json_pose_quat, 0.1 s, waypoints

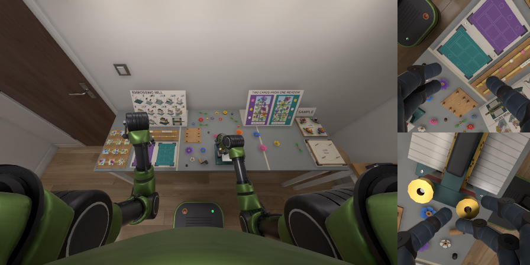R 482 -139 138, 1 0 -100, -88 -47 -1, 18, tips 0 -23 146, 12 29 147, -12 -3 139. L 463 282 313, 0 0 -100, 75 66 0, 53, tips 0 36 145, 12 -34 146, -12 -35 146. Base. Head 0 57. Camera 103 3 940, 54 0 -84, 0 -100 0
{"right": {"position": [0.482, -0.139, 0.138], "rotation": [0.003, -0.859, 0.513, -0.003], "gripper": 0.018, "thumb": [0.000, -0.023, 0.146], "index": [0.012, 0.029, 0.147], "middle": [-0.012, -0.003, 0.139]}, "left": {"position": [0.463, 0.282, 0.313], "rotation": [0.002, -0.412, -0.911, 0.001], "gripper": 0.053, "thumb": [0.000, 0.036, 0.145], "index": [0.012, -0.034, 0.146], "middle": [-0.012, -0.035, 0.146]}, "base": [0.000, 0.000, 0.000], "head": [0.000, 1.000]}

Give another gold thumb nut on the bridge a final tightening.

{"right": {"position": [0.481, -0.144, 0.138], "rotation": [-0.001, -0.987, 0.161, -0.003], "gripper": 0.043, "thumb": [0.000, -0.026, 0.145], "index": [0.012, 0.023, 0.147], "middle": [-0.012, 0.048, 0.145]}, "left": {"position": [0.463, 0.281, 0.313], "rotation": [0.000, -0.415, -0.910, 0.000], "thumb": [0.000, 0.035, 0.146], "middle": [-0.012, -0.034, 0.147]}, "head": [-0.006, 1.000]}
